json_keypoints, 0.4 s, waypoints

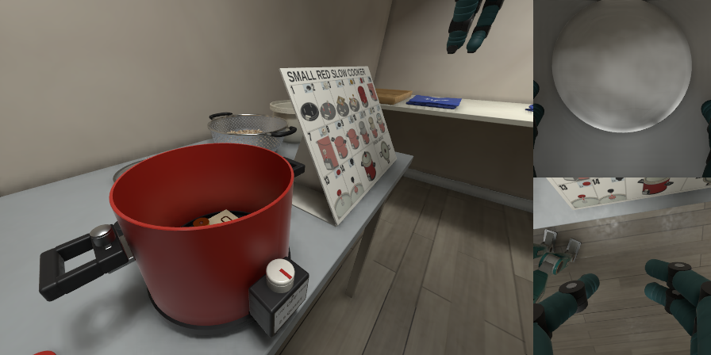R 440 -378 302, 0 0 -100, 43 -90 0, 40, tips 0 -29 146, 12 28 147, -12 28 147. L 398 619 87, 0 -1 -100, -35 94 -1, 126, tips 0 80 143, 12 -79 144, -12 -78 144. Base. Head -17 29. Camera 195 -26 272, 84 -25 -48, -29 -96 0
{"right": {"points": [440.4, -377.7, 422.4, 427.5, -351.2, 302.3, 453.0, -405.4, 302.5], "thumb": [0.0, -29.1, 145.7], "index": [11.5, 28.1, 146.9], "middle": [-11.5, 27.8, 146.6]}, "left": {"points": [397.3, 620.1, 206.5, 372.3, 687.2, 85.7, 423.0, 550.2, 87.4], "thumb": [0.0, 79.6, 142.7], "index": [11.5, -78.7, 144.2], "middle": [-11.5, -78.3, 144.4]}, "base": [0.0, 0.0, 0.000], "head": [-0.295, 0.505]}

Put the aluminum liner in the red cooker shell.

{"right": {"points": [440.5, -377.8, 422.2, 427.5, -351.2, 302.1, 453.2, -405.7, 302.4], "thumb": [0.0, -29.2, 145.6], "index": [11.5, 28.2, 146.8], "middle": [-11.5, 28.0, 146.5]}, "left": {"points": [396.9, 619.3, 202.4, 372.0, 686.5, 81.5, 422.7, 549.5, 83.2], "thumb": [0.0, 107.7, 118.9], "index": [11.5, -106.3, 124.0], "middle": [-11.5, -106.6, 123.5]}, "base": [0.2, -0.1, 0.000], "head": [-0.293, 0.505]}
